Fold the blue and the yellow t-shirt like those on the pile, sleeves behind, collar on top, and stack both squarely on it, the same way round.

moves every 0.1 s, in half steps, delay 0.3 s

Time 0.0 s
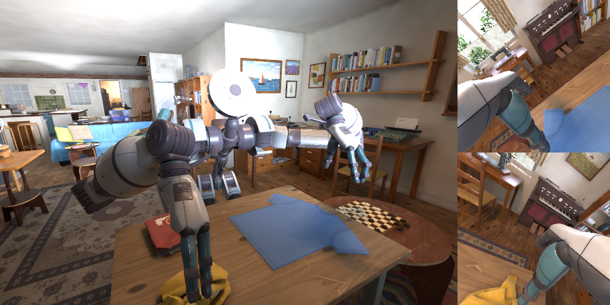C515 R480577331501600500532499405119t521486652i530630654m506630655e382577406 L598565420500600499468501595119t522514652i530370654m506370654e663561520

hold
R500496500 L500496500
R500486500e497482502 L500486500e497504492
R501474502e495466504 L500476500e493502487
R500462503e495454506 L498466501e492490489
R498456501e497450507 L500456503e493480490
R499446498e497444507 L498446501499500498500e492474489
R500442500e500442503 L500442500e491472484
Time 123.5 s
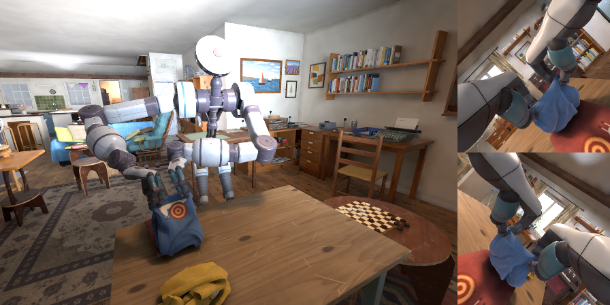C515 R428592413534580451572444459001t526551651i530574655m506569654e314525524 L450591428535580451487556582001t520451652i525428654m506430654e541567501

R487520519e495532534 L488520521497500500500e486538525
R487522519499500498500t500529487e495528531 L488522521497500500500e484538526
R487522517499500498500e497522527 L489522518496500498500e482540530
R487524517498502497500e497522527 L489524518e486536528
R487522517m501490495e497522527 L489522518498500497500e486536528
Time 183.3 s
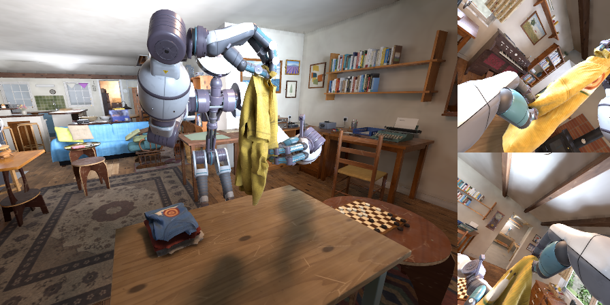C515 R522483390572567517565426515000t520553652i529568655m506568654e431533453 L532543403404510476475500597000t522446650i530429654m506430651e593586546

Lt504475488
Li499523490m501505498
Lm501505498
hold
Li497522491
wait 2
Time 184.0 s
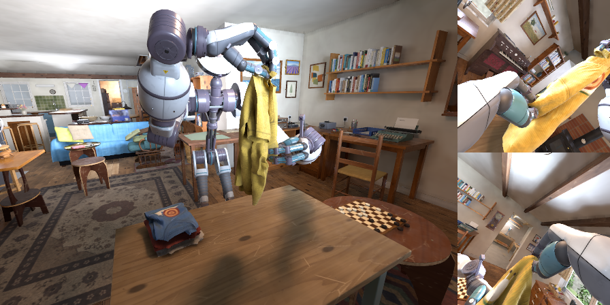C515 R522483390572567517565426515000t520553652i529568655m506568654e431533453 L532543403404510476475500597000t522445650i532430654m506432652e593586546

R500500503500504500500 L514496505499502496500t503474488i497522490
R499500506498510501500 L524492510501506492500i497523490m500505498
R497502507500512503500 L533488511502508489500
R500502507500512503500 L533488511502510489500m500506498
R499502506501510502500 L530488510502510489500t504474487m500506497
R498502504501510502500 L530488510502508489500t504473487i498524489
R498502504500512503500 L531488509502508489500m501506497
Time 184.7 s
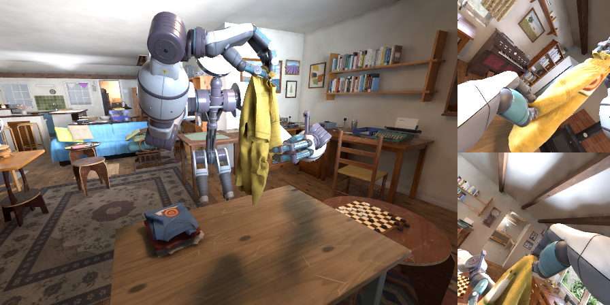C515 R522483391572568512567427511000t520553652i529568655m506568654e428536454 L537541405403517480480501598000t522445650i531430655m506432652e596583546

R499500506498512501500e476514505 L530490510502510489500e523470498
R500500507498512501500 L530488510503510490500e522470496
R497502507501510502500 L531490509503508490500e520472498
R499504506501510502500 L530492510502508489500
R499502506500510503500 L529488509500508490500
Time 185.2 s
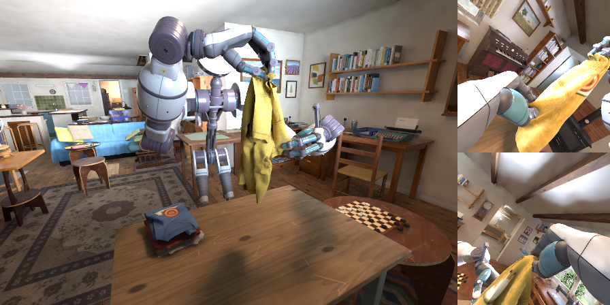C515 R522483392572570503569428503000t520553652i529568655m506568654e422541455 L546538409404527489489500599000t522445650i531430655m506431652e604574545

R500500503498508501500 L519494506501506494500
Lm500507497
hold
hold
hold
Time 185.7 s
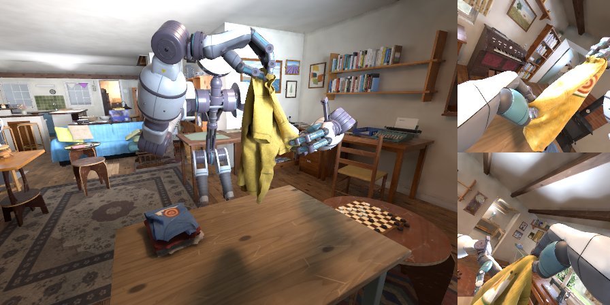C515 R522484393571571498571429498000t520553652i529568655m506568654e419543456 L551537411406533494494500600000t522445650i531430655m506431652e607570544

hold
hold
hold
hold
hold
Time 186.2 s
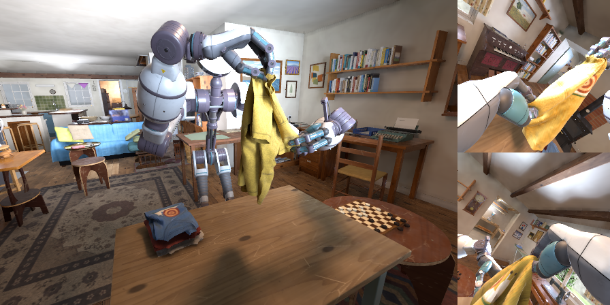C515 R521484393571570498570429498000t520553652i529568655m506568654e419543456 L551537411406533494494500600000t522445650i531430655m506432652e606570544

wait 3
R500500503501502502500 L506492501494504492500
R500502503501506502500 L512486503487508485500
R501504504501508502500 L515482504484512482500
R501504504501506502500 L515486504484512482500
R501504504501506502500 L515482504483510483500
R501504504498508501500 L515486504484510482500
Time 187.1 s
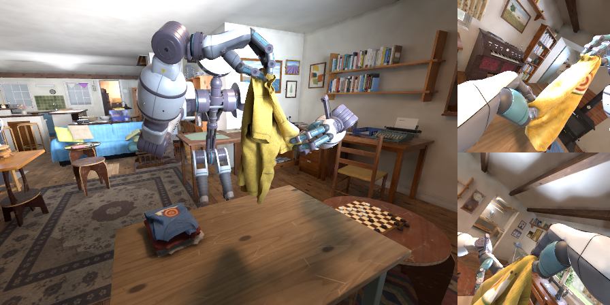C515 R521484393570571496571430495000t520553652i529568655m506568654e418544456 L553535412409541496499508600000t522445650i531430655m506432652e607567543

R502504503498508501500 L515486504484512482500
R501500504501506502500 L514482502484512482500
R501502504501506502500 L512486503484510482500
R500504503500508500500 L514484505484510482500
R500504503500508500500 L514484505484512482500
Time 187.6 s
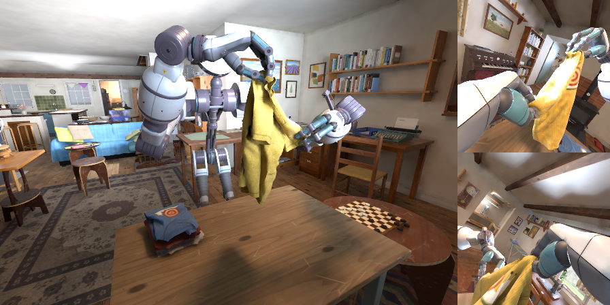C515 R522485394569572492572431491000t520553652i529568655m506568654e416546457 L558532413417555498512522597000t522445650i531430655m506432652e608562540

R500502503500506503500 L514484505483512483500
R501502504500506503500 L514484505484510482500
R501504504501506502500 L514486505484510482500
R501504504501506502500 L514484505485512483500
R502502503500508500500 L514484505485512483500
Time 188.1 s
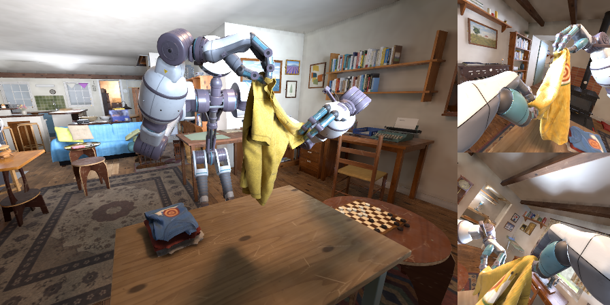C515 R522486394567573488572432486000t520553652i529568655m506568654e414547457 L561528414426567496524532592000t522445650i531430655m506432652e609558538

R502502503500508500500 L514484505484510482500
R501504504500506503500 L514486505484510482500
R499502506500506503500 L514484505484512482500
R501502504501508502500 L514484505485510483500
R500506503501508502500 L514480505491498487500
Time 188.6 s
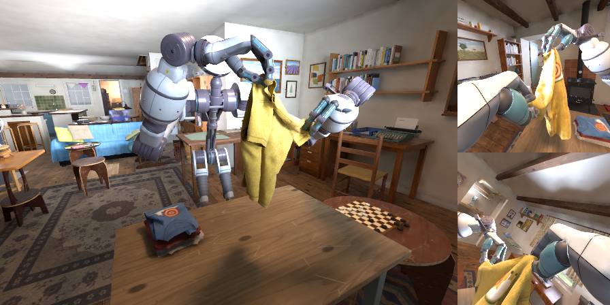C515 R522487395566574484571432481000t520553652i529568655m506568654e412548458 L565525415437577493539539583000t522445650i531430655m506432652e611553536

R498508504501508502500 L513470508493488490500
R497508507500510500500 L514464509494484492500e526482523
R500508507501510502500 L514466509497482492500
R500508507500510503500 L513466508497482492500
R499508506500508503500 L512466506497482492500
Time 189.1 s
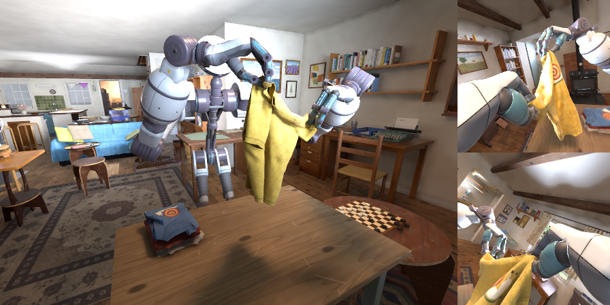C515 R521489396563575479571434475000t520553652i529568655m506568654e410550459 L570518416448584483542542580000t522444650i531430655m506432652e615548538

R499510506501508502500 L512468506497482492500
R499508506501510502500 L513466508494482492500
R499508506501510502500 L513468508494482492500
R499508506501508502500 L513470508497482492500
L508480504
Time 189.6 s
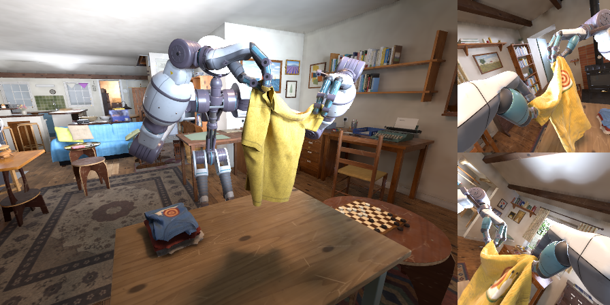C515 R521491397559576474569435469000t520553652i529568655m506568654e408552460 L574509418459587473531542585000t522444650i531430655m506432652e620543542

R500504500500502500500
hold
hold
hold
R500498503
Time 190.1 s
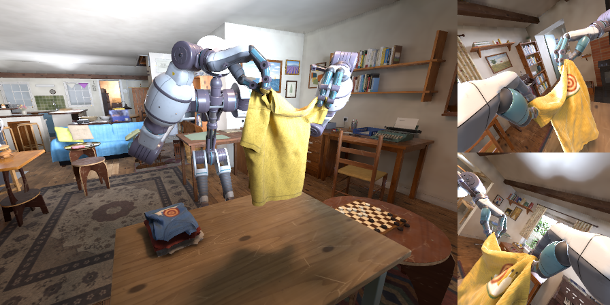C515 R521493398558577472568436466000t520553652i529568655m506568654e407553460 L576505419464588469526542587000t522444650i531430655m506432652e622541544

hold
R500498503
hold
hold
hold
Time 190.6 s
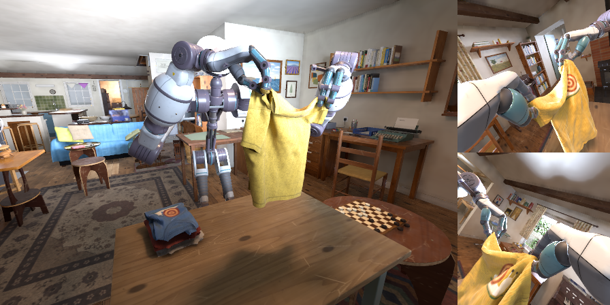C515 R521492398558577472568436466000t520553652i529568655m506568654e407553460 L576505419464588468526542587000t522444650i531430655m506432652e622541544

hold
hold
hold
hold
hold
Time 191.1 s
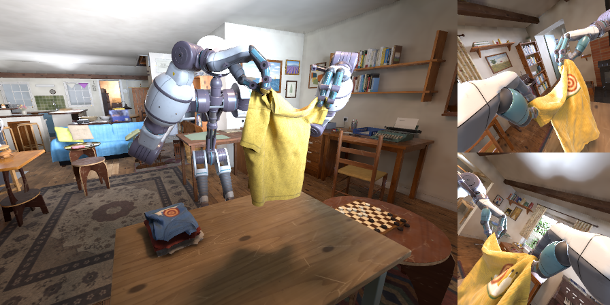C515 R521492399558577472568436466000t520553652i529568655m506568654e407552460 L576505419464588468526542587000t522444650i531430655m506432652e622541544

hold
hold
hold
hold
hold
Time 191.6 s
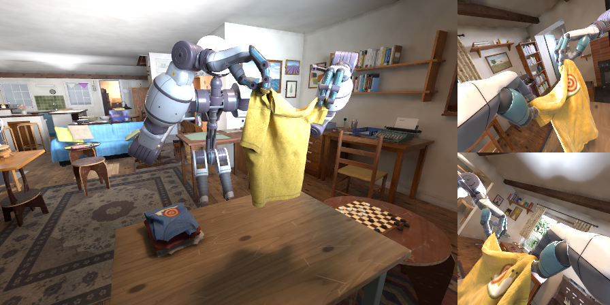C515 R521492398558577472568436466000t520553652i529568655m506568654e407552460 L576505419464588468526542587000t522444650i531430655m506432652e622541544

hold
hold
hold
R500512503503494500500 L492482503494498499500
R499522506506488498500 L487464507492498499500
R497526507506486498500 L484456509489498498500
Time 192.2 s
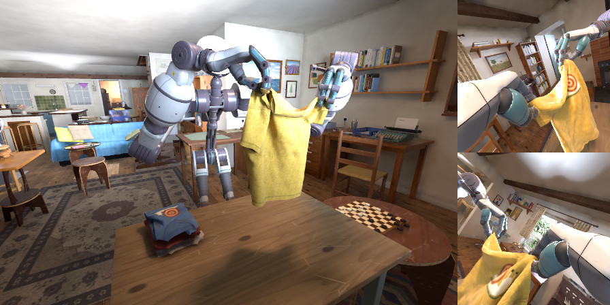C515 R521492398558577472568436466000t520553652i529568655m506568654e407552460 L576505419464588468526542587000t522444650i531430655m506432652e622541544

R499524508506484498500 L485456506489498498500
R501524509508484497500t503515494i500487495 L485458506490498500500
R503526508508484497500 L485456506490498500500
R502526506508484497500t503514495i500488496 L487458507492496499500
R500524507508484497500t503515494i499488495 L486456508490496500500
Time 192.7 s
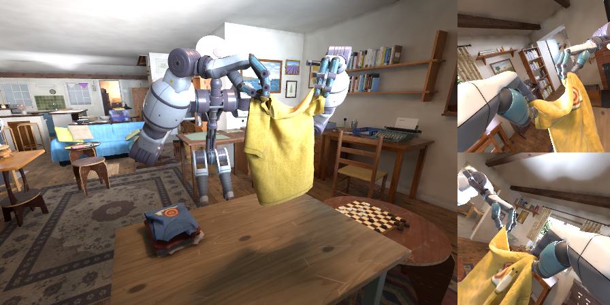C515 R521498401562577482571436471000t520553652i529568655m506568654e406555461 L572495420465585461525549584000t522444650i531430655m506432652e622539543

R500526507508486497500t503514495 L484456509489498498500
R501526509506486498500t503513495i499489496 L485458506489498498500
R508520511506486498500 L481458504490498500500
R516512515509488499500 L477462502490498500500
R522508516509490499500 L475464503490498500500e500488493
